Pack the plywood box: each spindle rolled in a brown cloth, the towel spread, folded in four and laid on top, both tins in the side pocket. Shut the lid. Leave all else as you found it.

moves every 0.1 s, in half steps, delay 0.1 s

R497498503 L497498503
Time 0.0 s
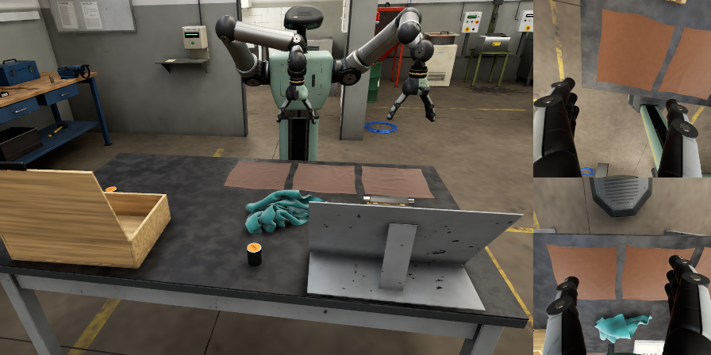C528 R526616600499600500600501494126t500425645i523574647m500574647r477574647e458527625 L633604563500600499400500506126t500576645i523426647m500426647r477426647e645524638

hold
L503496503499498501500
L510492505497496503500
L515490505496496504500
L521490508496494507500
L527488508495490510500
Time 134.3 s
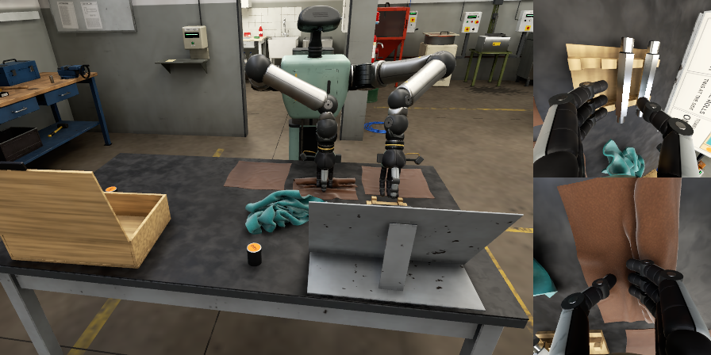C528 R549663538499600496518504598016t500482645i523515646m500516647r477516646e489557569 L600649496492589455485455412042t500531645i523471647m500471647r477471646e657559576

R503498527
R503500527m500500499
R502500526i500502501
R502500526
R501500524m500502500
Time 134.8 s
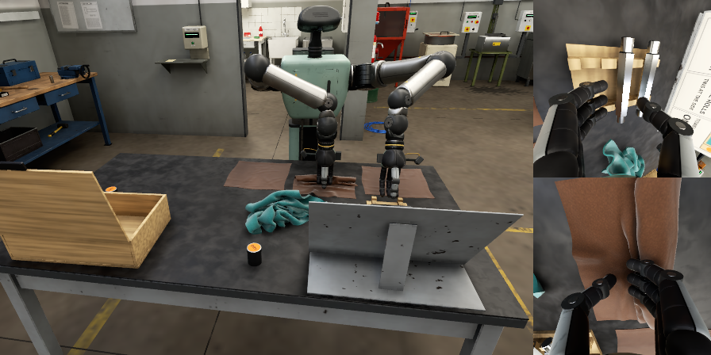C528 R550663544499600496518504598015t500482645i523516647m500515646r477515646e488557569 L599649496492589455485455412042t500531645i523471647m500471647r477471646e657559576

R502500523
R501500518
R501500516m500502501r500502501
hold
hold
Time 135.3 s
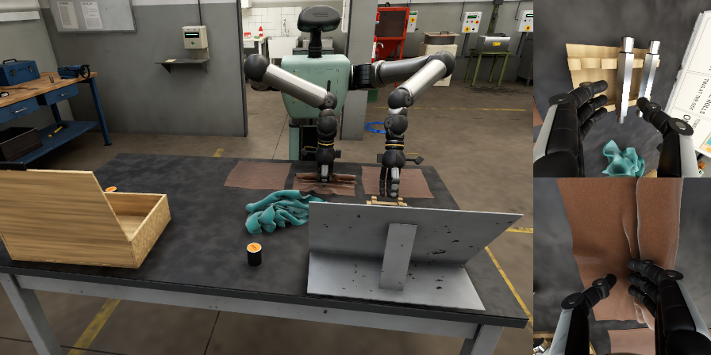C528 R551663548499600496518504598016t500482645i523516647m500516646r477516647e488556569 L599649496492589455485455412042t500531645i523471647m500471647r477471646e657559576

hold
R499494501t500496500i500504500m500505501r500505500 L498492504t500497500i500504500m500504500r500503500
R499490501t500493500i500509500m500509501r500510500 L500484508t500495500i500505500m500505500r500504500
R497484500t500490500i500511500m500514500r500514500 L500476514i500505500m500505500r500504500
R499480499t500488500i500511500m500513500r500513500 L501470518t500495500i500504500m500504500r500504500
R499476499t500488500i500510500m500511499r500510500 L499464520t500498500i500502500m500501500r500501500
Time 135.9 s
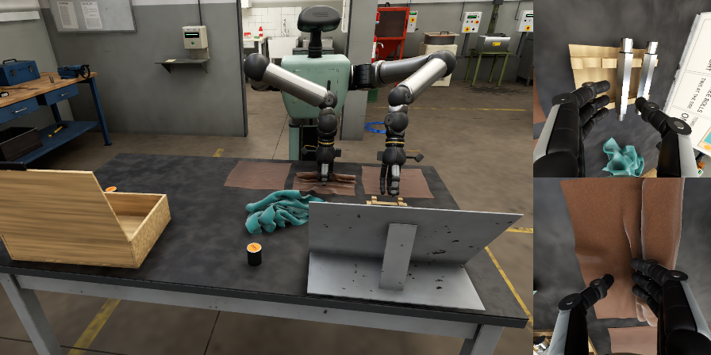C528 R551661548499600496518504598033t500476645i523525647m500526647r477526647e488555570 L600646498492589455485454412034t500527645i523476647m500476647r477474646e659557578

R497476500t500487500i500511500m500509500r500509500 L499464520t500489497i500506499m500506499r500506499
R498480507t500487500i500511500m500510500r500510500 L488478519504500499500t500498500i500501500m500501500r500502500
R499488517503500500500t500488500i500511500m500510500r500510500 L474492519509500497500t500493498i500504499m500504499r500503499
R501494524 L463504516513500496500t500503501i500499500m500499500r500500501
R502496526 L460512516514500498500
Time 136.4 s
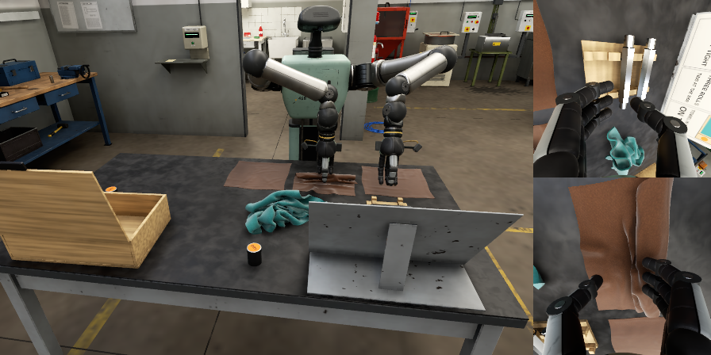C528 R551657549499600497518503598061t500460645i523539647m500539647r477539647e487553571 L598640502493590458485457411024t500521644i523479646m500479646r477478646e658554579

R503496527501500499500e503494503 L460514516514500498500
R506496530 L461512517514502498500
R503500527503500500500 L461512517514502498500
R502504523 L461514517514500498500e453498476
R500514514503500500500 L460514516513500496500
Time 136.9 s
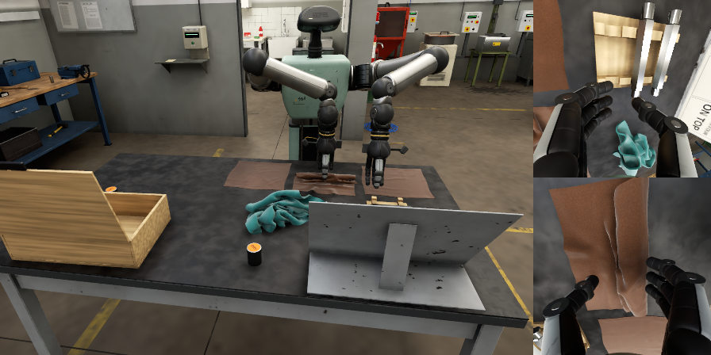C528 R552657556500600499518501598070t500456645i523543647m500543647r477543647e487552571 L586645507495596472483471406027t500523645i523479646m500478646r477478647e645554571

R498520510 L460512516513500496500
R498524507 L458512517513500499500
R500524506 L460512516513502499500
R503518509 L464512514511502498500
R501512513 L468510513511500498500
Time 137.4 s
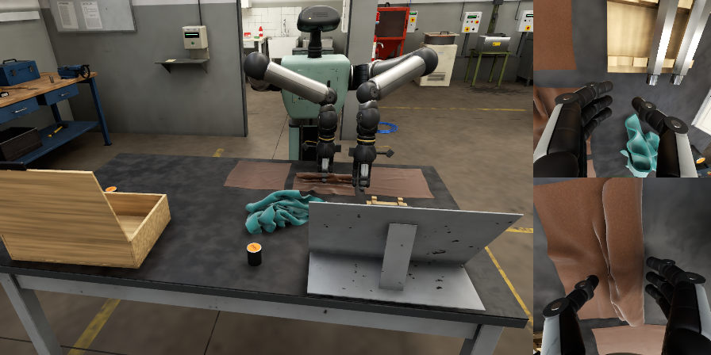C528 R553663558500600500518500598070t500456645i523543647m500543647r477543647e488556570 L576649511497599484482483403027t500523645i523479646m500478646r477478647e633555566

R501506516 L474508513510500499500
R501502516 L477506511507500499500
R501498513 L483504508504500499500
R500498508 L489502505504500499500
hold
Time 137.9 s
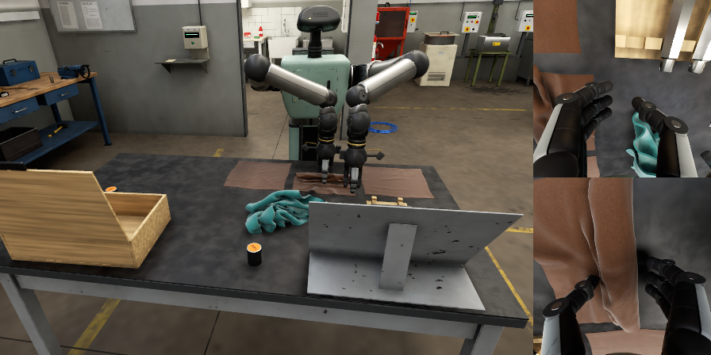C528 R553664561500600500518500598070t500456645i523543647m500543647r477543647e489557569 L570651513498600491482491402027t500523645i523479646m500478646r477478647e627557564

hold
hold
L500498503
L498500504
L488502511
L478506518501500499500
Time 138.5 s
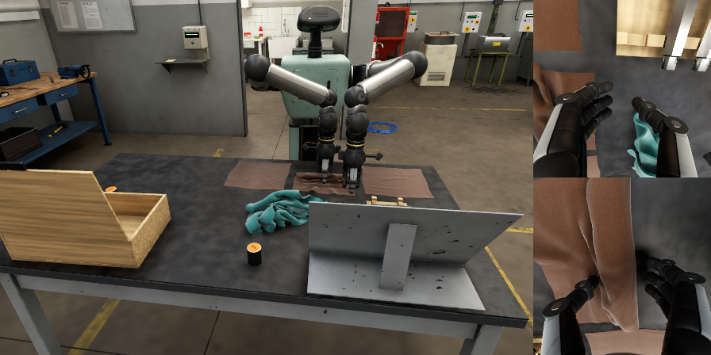C528 R553664561500600500518500598070t500456645i523543647m500543647r477543647e489557569 L569651514498600492482492402027t500523645i523479646m500478646r477478647e626557564

L467510526
L458514531503500500500
L455514534504500499500
L457514533504500499500
L455516531
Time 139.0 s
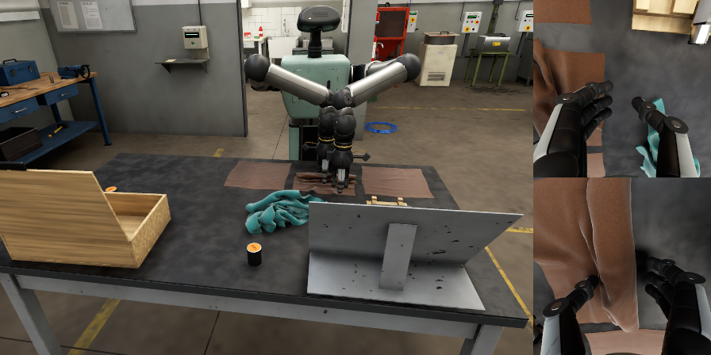C528 R553664561500600500518500598070t500456645i523543647m500543647r477543647e489557569 L559655522499600495482495402027t500523645i523479646m500478646r477478647e619559562

L457520530503500500500
L462522524
L467526520e468514495
L477524513
L486516511
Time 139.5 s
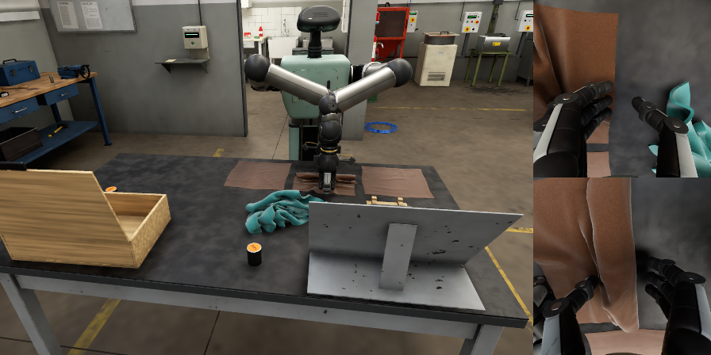C528 R553664561500600500518500598070t500456645i523543647m500543647r477543647e489557569 L549662528500600496482496402027t500523645i523479646m500478646r477478647e612563561

L493506507
hold
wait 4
L501500501
hold
L501500501
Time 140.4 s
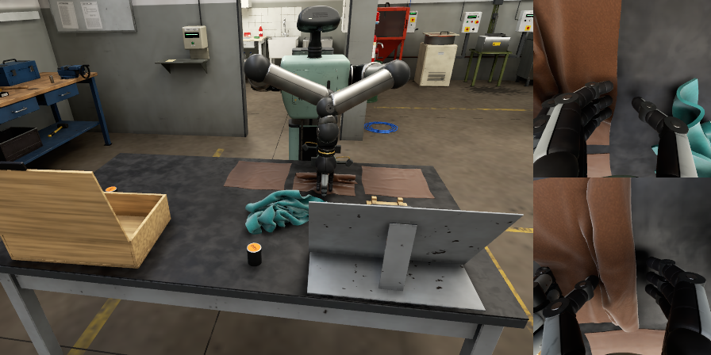C528 R553664561500600500518500598070t500456645i523543647m500543647r477543647e489557569 L548663528499600496482496402027t500523645i523479646m500478646r477478647e611564560

hold
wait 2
L500500503
L500504503
L499506501
L499506501
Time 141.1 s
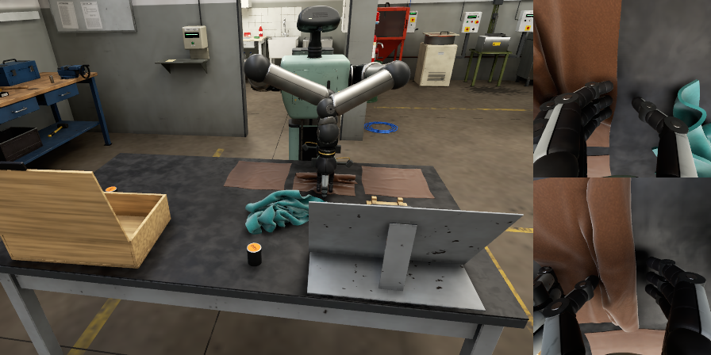C528 R553664561500600500518500598070t500456645i523543647m500543647r477543647e489557569 L548664528499600496482496402027t500523645i523479646m500478646r477478647e611564560

L501506501
R500500503 L501506501
hold
Li500499501m500499501
Lr500499500
hold
Lr500499501
Li500498501
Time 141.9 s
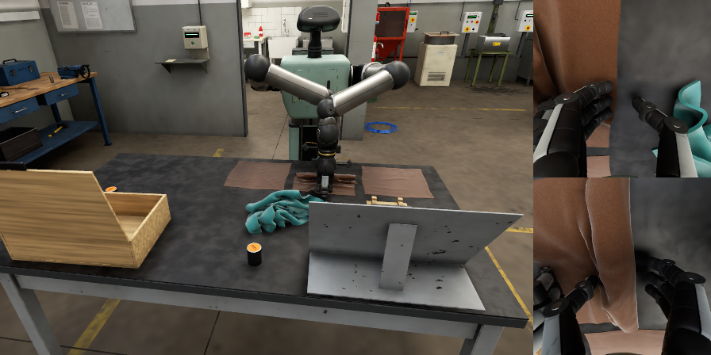C528 R553664562500600500518500598070t500456645i523543647m500543647r477543647e489557569 L548664528499600497482496402027t500524645i523479646m500478646r477478646e611564560

Lr500499501
R501498504
R501498510 Lm500499501
R502498517
R502498520
R504500521
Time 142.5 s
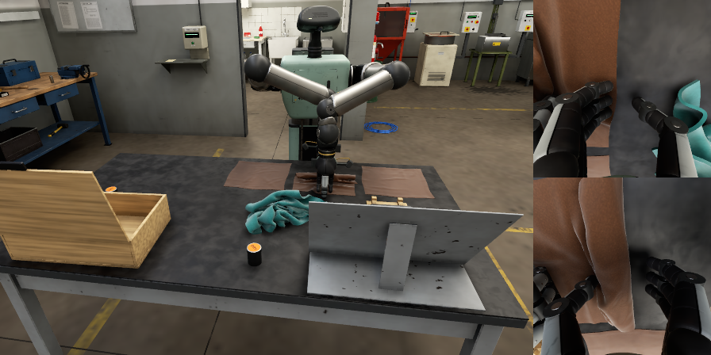C528 R553664564500600500518500598070t500456645i523543647m500543647r477543647e489557569 L548664528499600497482496402028t500524645i523478647m500478647r477478647e611564560

R504500521 Li500498501r500498501
R505500523
R504498521
R502498523t500502500
R502500523
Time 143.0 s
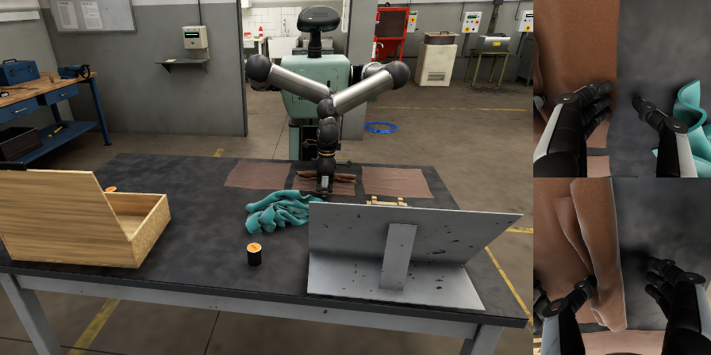C528 R555664570500600500518500598072t500454645i523543647m500543647r477543647e490557569 L548664528499600497482496402028t500524645i523478647m500478647r477478647e611564560

R504500521
R504498521t500503500
R502498517 Lr500499500
R502500514
L500506503
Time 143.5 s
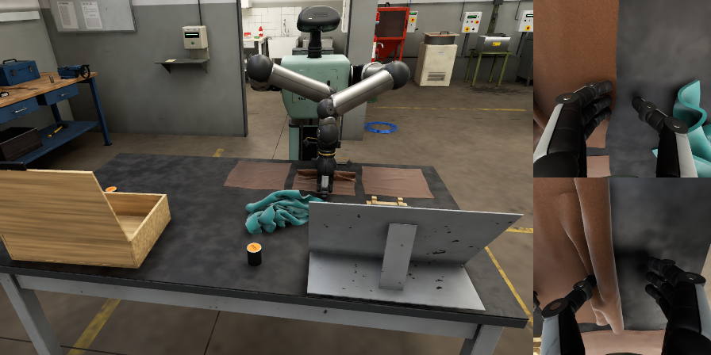C528 R555664574500600499518501598073t500453645i523543647m500543647r477543647e491557569 L548664528499600497482497402028t500524645i523478647m500478647r477477647e611564560

Rt500505500
Rt500506500
Lr500501500
Rt500503500i500499500m500499500r500499500 L500506503500500500500
R500494503t500501500i500496500m500496500r500496500 L500502503m500499500r500502500
R499484501i500492500m500492500r500492500e496486504 L500496503501500499500
R499470499501500499500t500501500i500490500m500489500r500489500e490478507 L501488501i500498500
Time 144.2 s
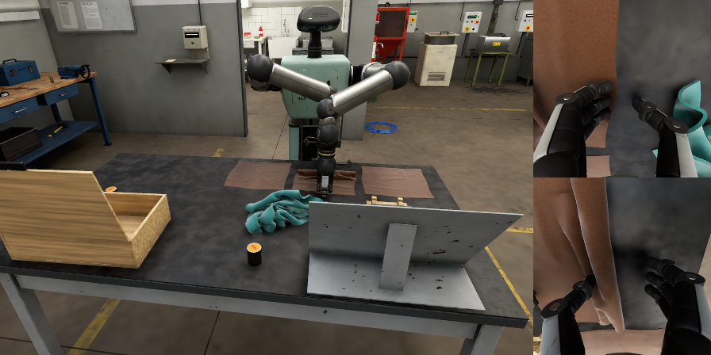C528 R555662574500600500518500598069t500453645i523540647m500540647r477539647e491556570 L548664528500600498482498402028t500524645i523477647m500477647r477477647e610564560

R496460493t500499500i500488500m500488500r500488500 L503480503503502500500
R486464488t500499500i500488500m500488500r500488500 L510478505503500500500i500501499m500501500
R474476481t500501500i500496500m500496500r500496500 L517484506501500499500
R464486473t500510500i500498499m500498499r500498499 L524490508501500499500
R457494469t500502500i500497500m500498500r500498500 L528494509i500501500
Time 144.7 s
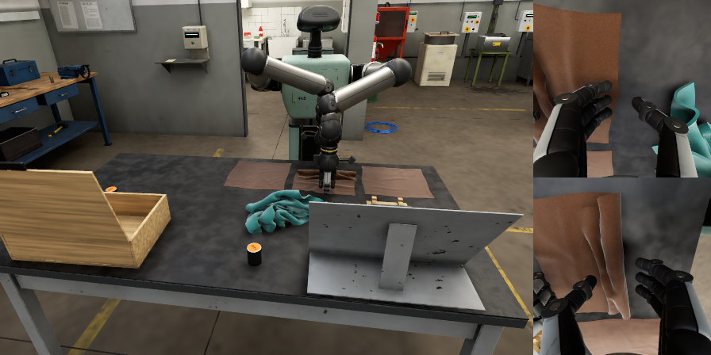C528 R551655569500600500518500598056t500454645i523528647m500528647r477527647e484551572 L552660529500600500481500402028t500524645i523477646m500478647r477478647e613562561

R454498469t500504500i500494500m500495500r500495500 L531496509
R456498470t500505500i500495500 L531496509
R456498470t500509500m500496500 L531496509
R454498469t500511500r500498500 L532498511
R457500469t500512500 L532498511
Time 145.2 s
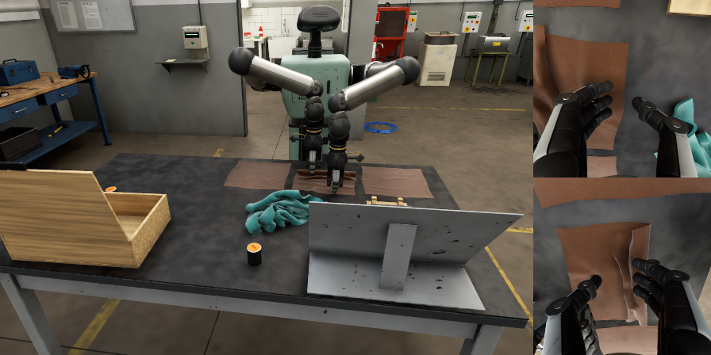C528 R538655561501600501518499598042t500463645i523523647m500523647r477523647e472551574 L560659531500600500482500402028t500524645i523478646m500478647r477478647e622561562

R461502465t500512500e477498508 L531498509
R472508461t500505499i500496499m500497499r500497499 L529498511
R480514456t500501500i500499500m500499500r500500499 L528500512
R486518456t500502500m500501500r500501500 L522504512
R488520461t500502500i500500499m500500501r500500501 L514510515
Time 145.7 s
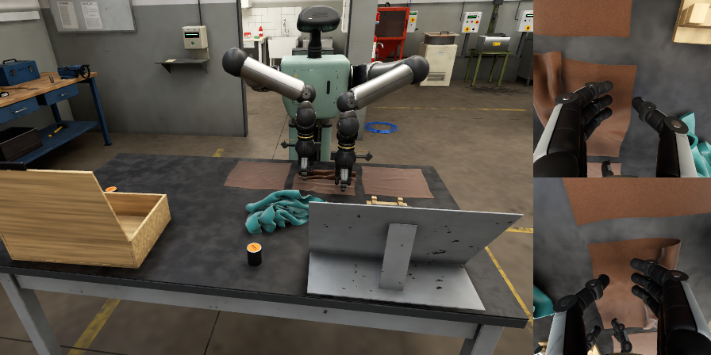C528 R531658549500600501518499598032t500472645i523521647m500521646r477521646e469552574 L568660533500600500482500402028t500524645i523478646m500478647r477478647e630561564

R492522474t500511497i500496499m500496499r500495499 L507512513
R495522486t500502500i500501500m500501500r500500501 L502512511
R497520494t500502500m500501500r500501500 L501510507
R500514500 L501508504
R501508501 L500504503
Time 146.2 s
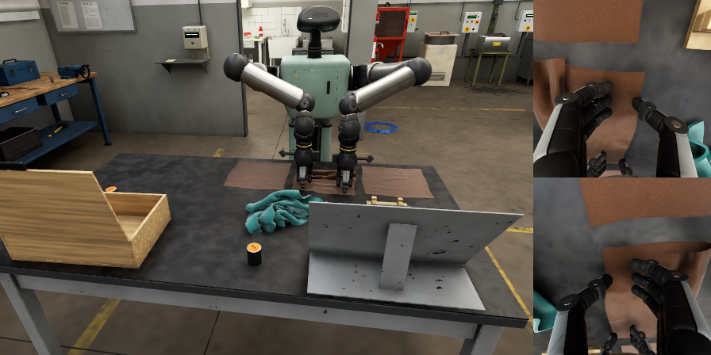C528 R530663545500600501518499598027t500477644i523521646m500521646r477521647e470556572 L569663535500600500482500402028t500524645i523478646m500478647r477478647e631563563

hold
hold
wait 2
R500502503 L500502503
R500504503 L500504503
R499504501 L500504503
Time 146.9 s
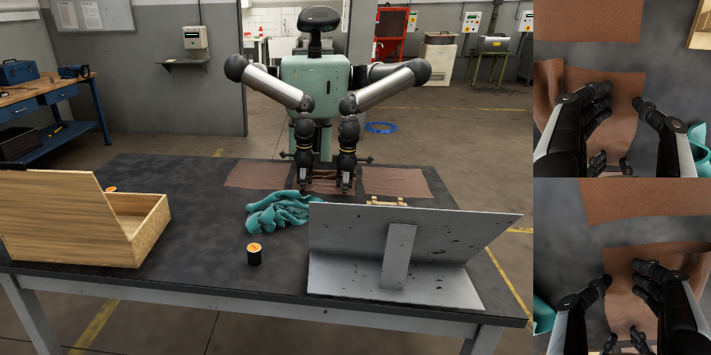C528 R530664545500600501518499598028t500476645i523522646m500522647r477522647e470557572 L569664535500600500482500402028t500524645i523478646m500478647r477478647e631563563

R499504501 L500504500
R500504503 L501504501
R500504503 L500506503
R500506503
Lt500501501r500499500
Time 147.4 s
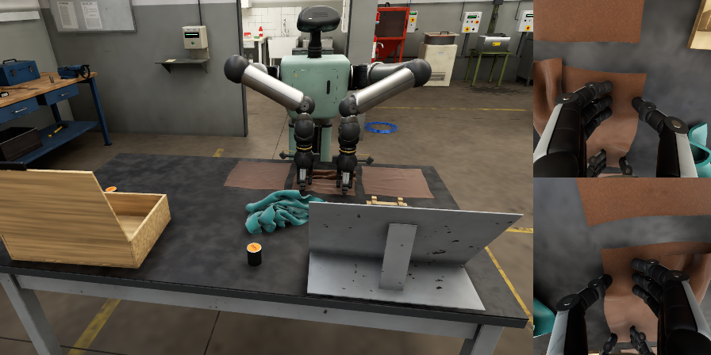C528 R530665545500600500518500598027t500476645i523521646m500521646r477522647e470558572 L569664535500600500482500402027t500523644i523478646m500478647r477479646e631564563

L501504501
Rt500500501m500501500
hold
Ri500501501r500501500
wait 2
Rt500503500i500498500m500498500r500497500 L501504504t500498501i500502500m500503500r500502500
R500504506t500505500i500495500m500495500r500495500 L500504506t500496500i500505500m500505500r500505500
R500504508 L501504507t500495500m500505500
R500504508t500505500i500495500m500495500r500495500 L501504510t500495500i500505500m500505500r500505500
R500504508t500505500i500495500m500495500r500495500 L502504511t500495500i500505500m500505500r500505500
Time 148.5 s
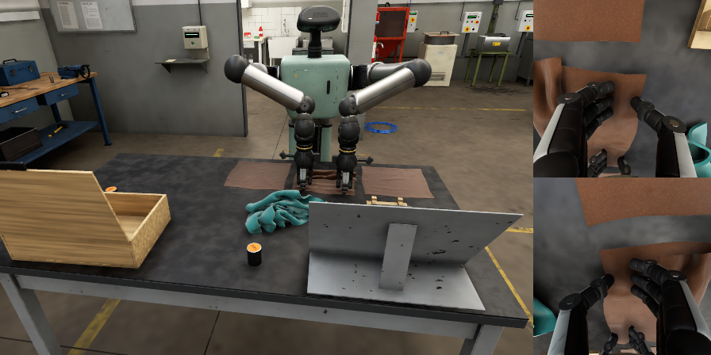C528 R530665546500600500518500598020t500481645i523518646m500518646r477518647e470557572 L569664536500600499482499402020t500520645i523482646m500482647r477482646e631563563

R501504510m500495500r500495500 L504504510t500496500i500505500m500505500r500505500
R501504510t500504500i500496500m500495500r500495500 L503504509t500496500i500505500m500505500r500505500
R501504510t500504500i500496500m500495500r500495500 L503504509t500496500i500505500m500505500r500505500
R500504508t500504500i500496500m500495500r500495500 L503504509t500496500i500505500m500505500r500505500
R500504508t500504501i500496501m500495500r500495500 L503504509t500496501i500505500m500505500r500505500
